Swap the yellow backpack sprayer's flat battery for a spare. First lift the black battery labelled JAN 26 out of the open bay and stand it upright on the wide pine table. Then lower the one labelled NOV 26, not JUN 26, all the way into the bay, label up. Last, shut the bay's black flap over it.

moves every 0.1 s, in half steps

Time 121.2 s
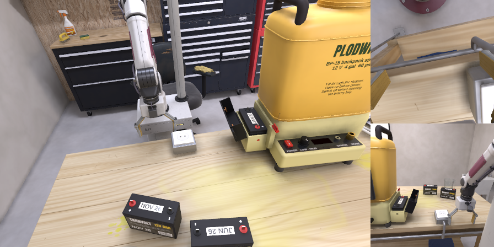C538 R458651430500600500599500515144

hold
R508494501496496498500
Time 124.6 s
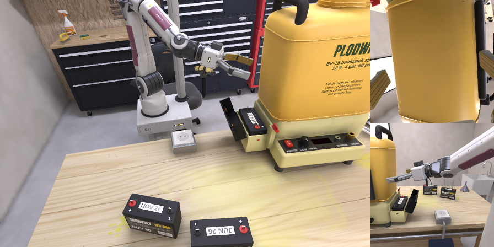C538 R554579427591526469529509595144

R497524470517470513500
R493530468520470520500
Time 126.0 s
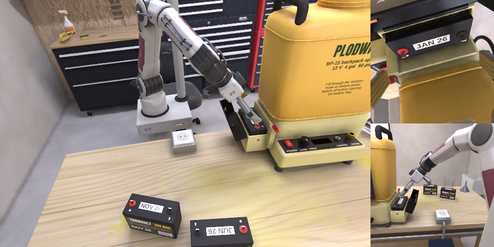C538 R555612412564576512491491599144

hold
hold
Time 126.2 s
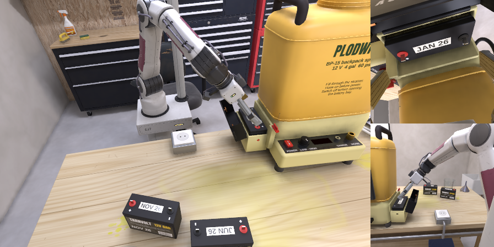C538 R555613412563576512491492599144

hold
hold
R504504502
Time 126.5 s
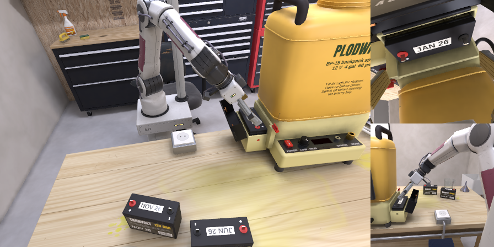C538 R555613412563576512491492599144

R512512501
R522526504
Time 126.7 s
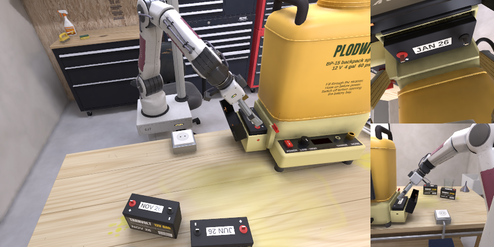C538 R556614413563576512491492599144

R531538505500502500500
R526546504
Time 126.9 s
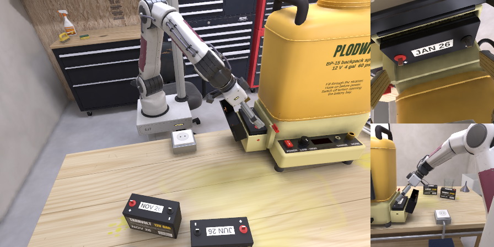C538 R559618413563577512492492599144

R516546503
R506536499
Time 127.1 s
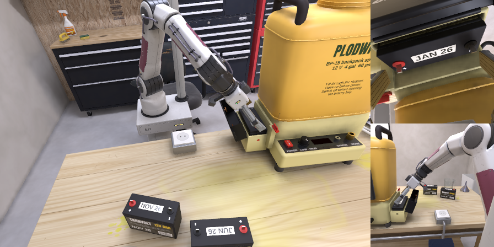C538 R560621413563577511492492599144

R502526500
hold
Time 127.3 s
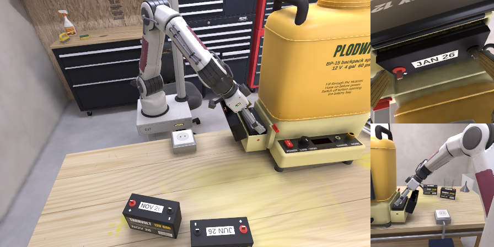C538 R560623413563576511492492599144

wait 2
R500500502500500500481
hold
